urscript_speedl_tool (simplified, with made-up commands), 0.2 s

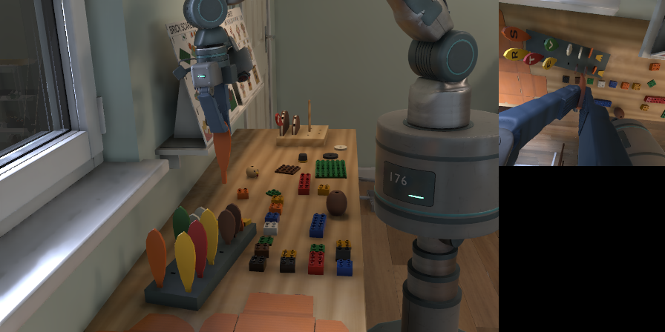R -69 288 1122, 8 100 -3, 35 0 94, 5. Base. Camera 569, -1 31 95, 100 4 0

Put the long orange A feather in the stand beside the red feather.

speedl(in_tool([0.040, 0.235, -0.042, -0.15, 0.09, 0.38]), a=5)
rq_move(255)
set_base([0.000, 0.000, 0.00])
